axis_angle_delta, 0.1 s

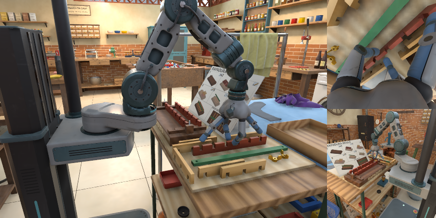R 537 -122 838, 0 0 -100, -4 100 0, 21, tips 0 -20 158, 124 0 138, 0 20 157, -124 0 138. Base. Camera 123 -736 1187, 22 92 -31, 97 -23 -1

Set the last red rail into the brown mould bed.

position: 0.0 0.0 -0.2; rotation: -0.13 -0.98 -0.17 0.1; thumb: 0.0 0.0 -0.1; index: 0.0 0.0 0.0; middle: 0.0 0.0 -0.1; ring: 0.0 0.0 0.0
base: 0.0 0.0 0.0
